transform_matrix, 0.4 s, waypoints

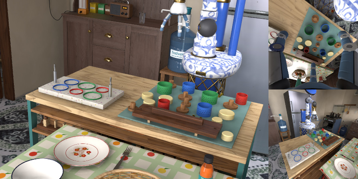R 387 -86 349, 0 0 -100, 0 100 0, 142, tips 0 -82 147, 71 41 147, -71 41 147. Base. Camera 2034 446 698, -84 -39 -38, -44 90 6
matrix: -1.000 0.000 0.000 0.387 0.000 1.000 0.000 -0.086 0.000 0.000 -1.000 0.349; gripper: 0.142; thumb: 0.000 -0.082 0.147; index: 0.071 0.041 0.147; middle: -0.071 0.041 0.147
base: 0.000 0.000 0.000

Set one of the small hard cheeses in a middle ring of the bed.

base: 0.000 0.094 0.002
